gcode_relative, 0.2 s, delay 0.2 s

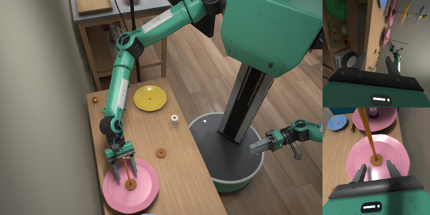R 726 -182 93, 33 61 -72, 89 -46 2, 62. L 327 181 124, 74 -56 -37, 30 -21 93, 60. Base. Camera 956 170 1051, -48 -37 -79, -62 79 1

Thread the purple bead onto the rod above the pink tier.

T1 G91 G1 X0.0 Y-0.6 Z0.9
